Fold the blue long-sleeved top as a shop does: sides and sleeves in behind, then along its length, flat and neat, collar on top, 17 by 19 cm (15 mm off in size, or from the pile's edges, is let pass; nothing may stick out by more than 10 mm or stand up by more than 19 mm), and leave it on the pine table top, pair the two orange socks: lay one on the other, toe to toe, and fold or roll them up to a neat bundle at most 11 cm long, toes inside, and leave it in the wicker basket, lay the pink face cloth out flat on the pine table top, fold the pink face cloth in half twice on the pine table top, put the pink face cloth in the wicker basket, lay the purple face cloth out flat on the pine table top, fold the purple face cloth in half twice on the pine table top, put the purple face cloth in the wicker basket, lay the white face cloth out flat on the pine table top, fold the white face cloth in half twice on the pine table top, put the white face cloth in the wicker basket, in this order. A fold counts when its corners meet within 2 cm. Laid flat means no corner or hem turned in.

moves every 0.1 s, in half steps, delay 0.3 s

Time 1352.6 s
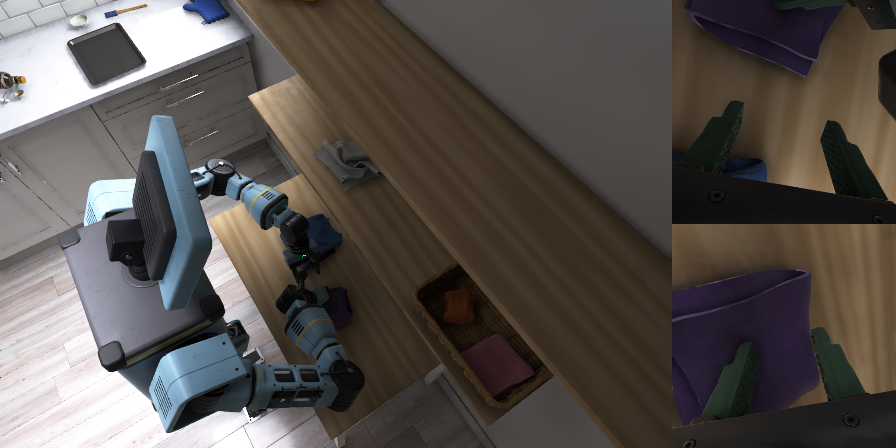C559 R489849382560577524571436528045e492785305 L466843402514591462411495455064e395785467

R497500485500498500500
R493500478
R492502471500498500500
R488502467500496500500
R488500459500494500500
R485502452500492500500
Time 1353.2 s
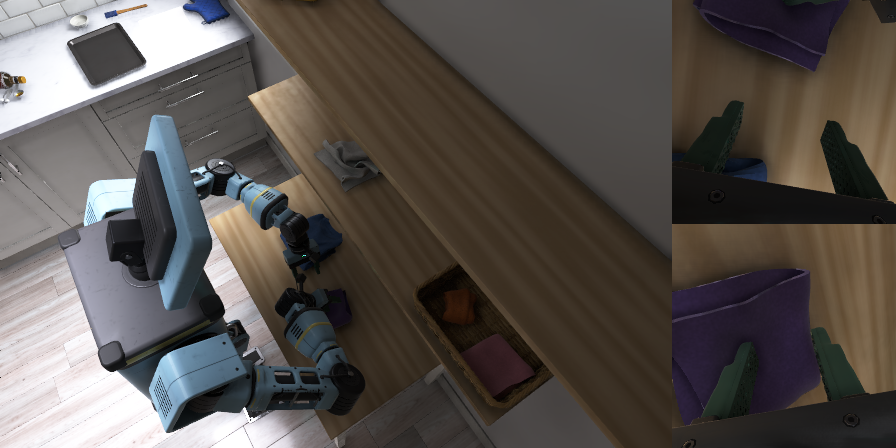C559 R488849379560577524571436529045e492785302 L466843402514591462411495455064e395785467

R483502446500492500500e503488453
R481500440500494500500e501486450
R481500437500494500500
R481502437500492500500
R480502438500492500500
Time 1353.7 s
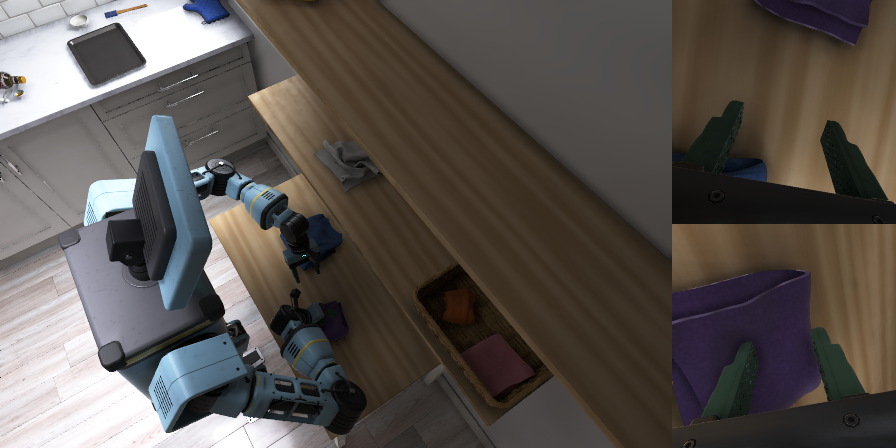C559 R484849367558576528569436533045e493784291 L466843402514591462411495455064e395786467

R481500440500494500500
R482500441500494500500
R482502441500494500500
R481502440500494500500e484478447
R482502441498494501500
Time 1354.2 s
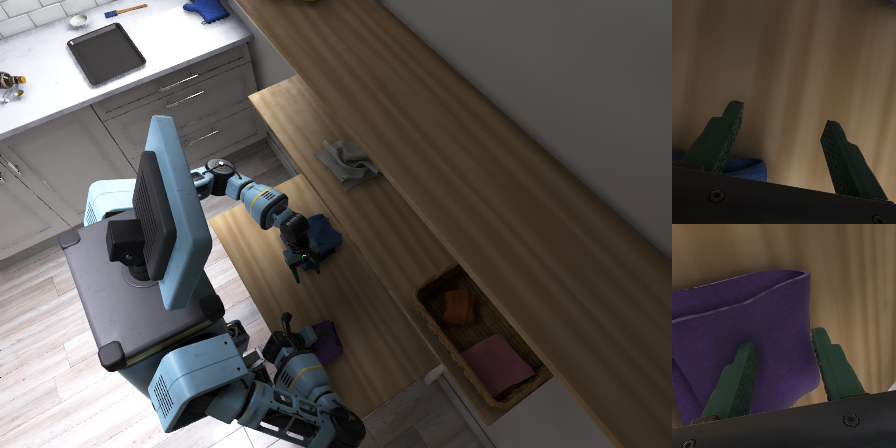C559 R479849350556576532567435537045e490780274 L466843402514591462411495455064e395785467

R483500446498494501500
R485502452500494500500
R488502459500494500500
R490500465500494500500e475486459
R492500471e475490462
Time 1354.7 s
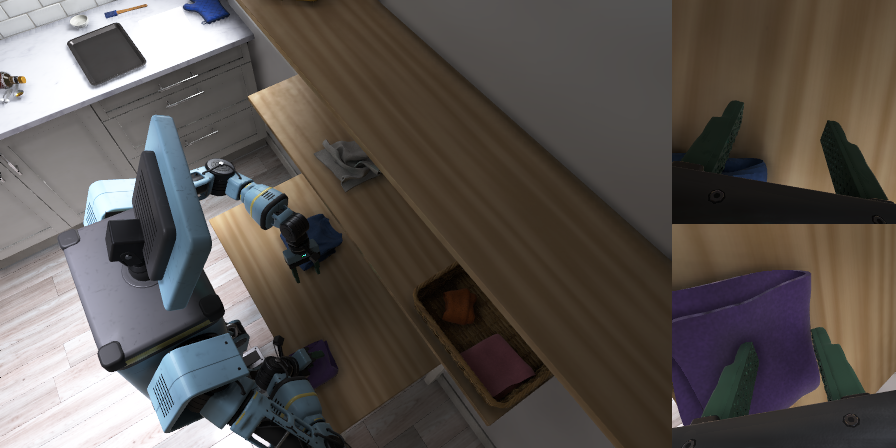C559 R474849334554577535565436541045e486774259 L466843402514591462411495455064e395785467

R493500478499498498500
R495500484499498498500
R496502491500498500500
hold
hold
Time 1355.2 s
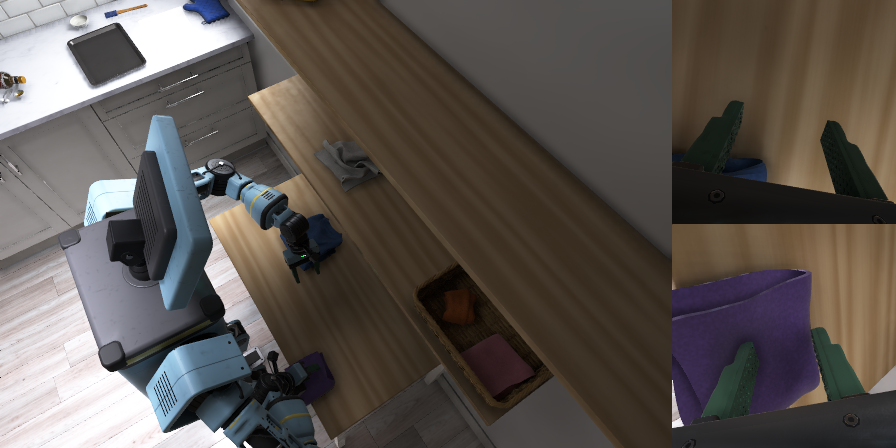C559 R471849325553576537562436544045e480771248 L466842402514591462411495455064e395785467

hold
R499500496
R500500493
R497502492
R495500494
R492490496504498495503
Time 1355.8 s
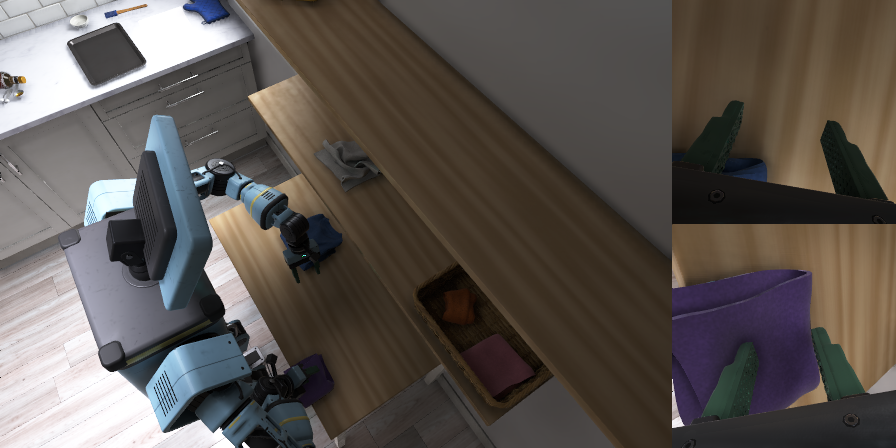C559 R471849324552576538562436545045e479770247 L466843402514591462411495455064e395785467

R490480500507500490500
R486476501511500487500
R481478501509500486503
R473486497511500482500e480530497
R464492494516500478503e471542494
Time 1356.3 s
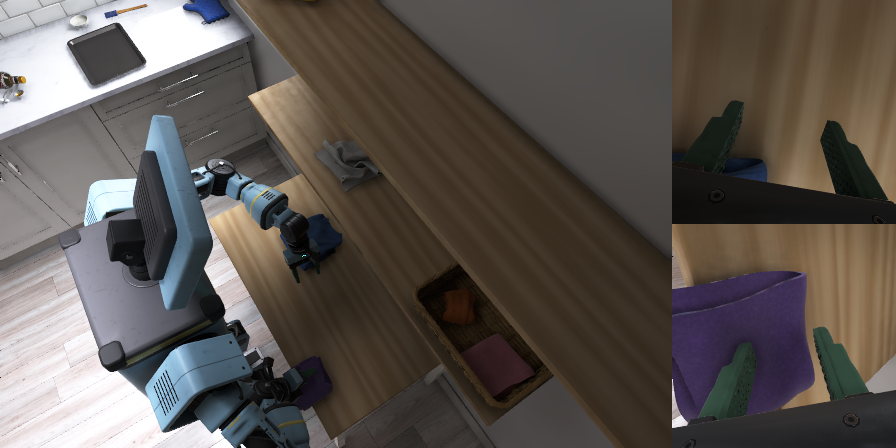C559 R469847322555573540559432543048e477770245 L466843402514591462411495455064e395786467

R452496485518502477500
R444496481517502475500
R450494482517502475500e459550498
R458498483516502478503e455542493
R467508485515500479500e464538502
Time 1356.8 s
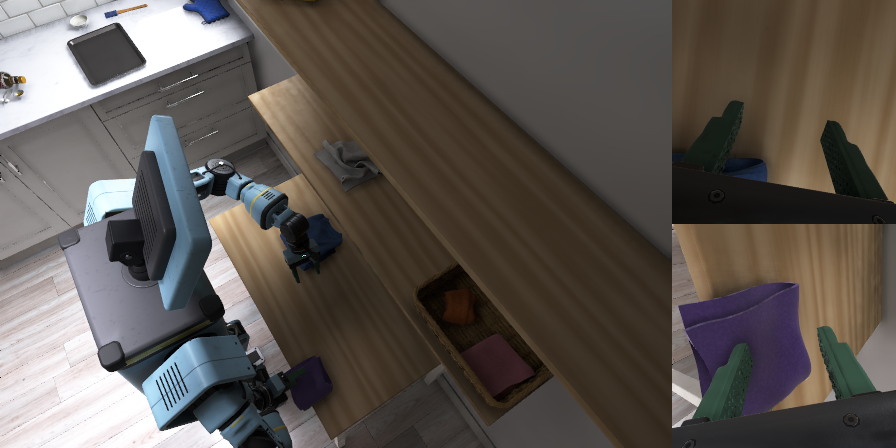C559 R460844321567557548546418533054e472779245 L466843402514591462411495455064e395785467

R476520488511500482500e470536507
R484532492513500483500e471538511
R488540494511500485500e472538513
R493528498506500491500e480524507
hold
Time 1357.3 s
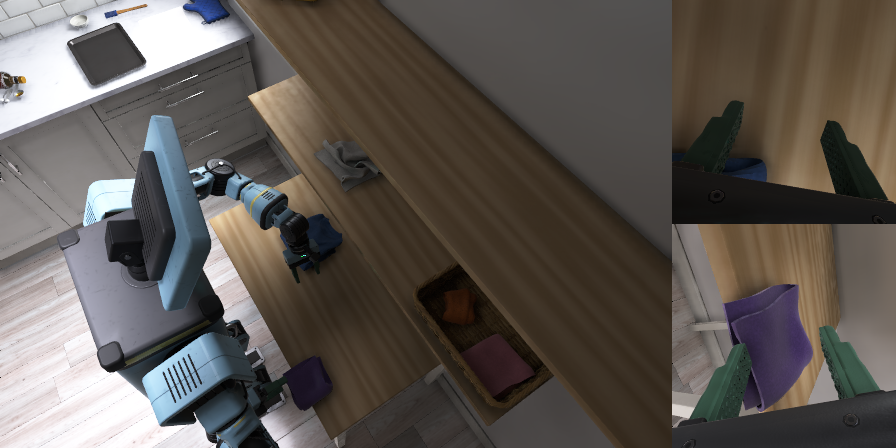C559 R449845316576534554528406520057e461791245 L466842402514591462411495455064e395785467

hold
R502500499
R502502499500500500504
R501514502
R504524505500500500504
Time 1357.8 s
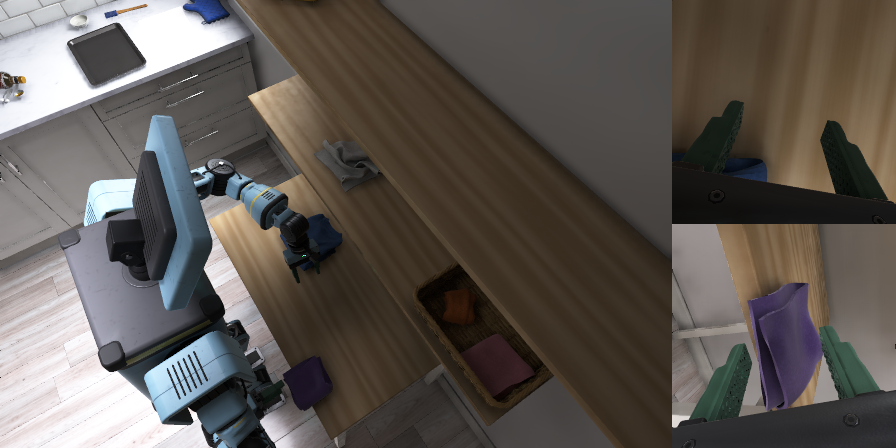C559 R447850316579526556521403515057e457796247 L466842402514591462411495455064e395785467

R508524507
R513520508
R518512511
R522508513
R526506516
